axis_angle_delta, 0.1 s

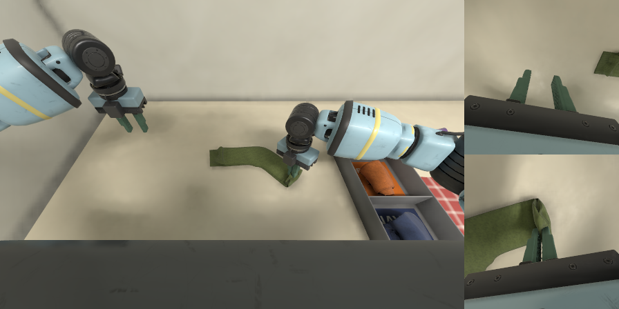R 456 -206 845, -16 -13 -98, -73 -66 21, 5. L 531 287 984, 1 1 -100, 1 -100 -1, 36. Base. Head 0 54. Camera 165 0 1347, 59 0 -81, 0 -100 0

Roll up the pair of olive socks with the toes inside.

right position: 0.8 0.7 -0.4; rotation: -0.68 0.72 0.10 4.8; gripper: 0.7
left position: 0.0 0.0 0.0
base: 0.0 0.0 0.0
